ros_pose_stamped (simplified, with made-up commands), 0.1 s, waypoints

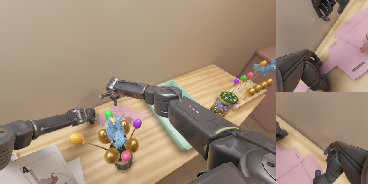R 652 -67 56, -21 -1 -98, 98 2 -21, 31, tips 13 10 91, 13 69 92, 6 37 62, -8 34 55, -18 33 50. L 617 80 -1, 0 0 -100, -96 29 0, 15, tips 14 -19 90, 15 -59 92, 5 -36 58, -9 -35 51, -18 -34 46. Base. Head -21 46. Camera 131 -29 670, 65 -25 -72, -36 -93 0
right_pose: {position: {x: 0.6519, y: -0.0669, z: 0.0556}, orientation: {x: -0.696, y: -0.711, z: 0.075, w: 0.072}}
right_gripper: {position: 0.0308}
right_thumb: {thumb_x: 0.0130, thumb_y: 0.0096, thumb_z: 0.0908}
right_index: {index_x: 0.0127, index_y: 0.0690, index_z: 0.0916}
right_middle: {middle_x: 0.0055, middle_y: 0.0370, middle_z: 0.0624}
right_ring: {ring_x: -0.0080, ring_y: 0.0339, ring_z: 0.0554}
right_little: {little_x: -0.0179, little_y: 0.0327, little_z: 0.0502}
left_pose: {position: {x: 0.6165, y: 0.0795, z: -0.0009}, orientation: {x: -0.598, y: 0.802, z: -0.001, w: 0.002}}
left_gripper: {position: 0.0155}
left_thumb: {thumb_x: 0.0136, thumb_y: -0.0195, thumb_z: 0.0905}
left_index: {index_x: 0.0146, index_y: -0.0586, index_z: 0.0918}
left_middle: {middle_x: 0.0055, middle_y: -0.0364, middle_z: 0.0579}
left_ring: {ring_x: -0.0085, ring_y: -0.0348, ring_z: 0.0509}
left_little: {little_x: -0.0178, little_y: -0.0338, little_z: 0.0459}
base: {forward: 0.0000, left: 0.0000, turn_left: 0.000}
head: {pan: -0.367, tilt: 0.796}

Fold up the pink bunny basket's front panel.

right_pose: {position: {x: 0.6518, y: -0.0669, z: 0.0555}, orientation: {x: -0.697, y: -0.710, z: 0.074, w: 0.070}}
right_gripper: {position: 0.0309}
right_thumb: {thumb_x: 0.0128, thumb_y: 0.0090, thumb_z: 0.0908}
right_index: {index_x: 0.0126, index_y: 0.0691, index_z: 0.0917}
right_middle: {middle_x: 0.0055, middle_y: 0.0373, middle_z: 0.0619}
right_ring: {ring_x: -0.0080, ring_y: 0.0338, ring_z: 0.0554}
right_little: {little_x: -0.0174, little_y: 0.0328, little_z: 0.0495}
left_pose: {position: {x: 0.6170, y: 0.0796, z: -0.0010}, orientation: {x: -0.603, y: 0.798, z: 0.002, w: 0.000}}
left_gripper: {position: 0.0013}
left_thumb: {thumb_x: 0.0132, thumb_y: -0.0225, thumb_z: 0.0896}
left_index: {index_x: 0.0155, index_y: -0.0530, index_z: 0.0892}
left_middle: {middle_x: 0.0055, middle_y: -0.0364, middle_z: 0.0571}
left_ring: {ring_x: -0.0087, ring_y: -0.0348, ring_z: 0.0510}
left_little: {little_x: -0.0175, little_y: -0.0335, little_z: 0.0446}
base: {forward: 0.0004, left: -0.0003, turn_left: -0.001}
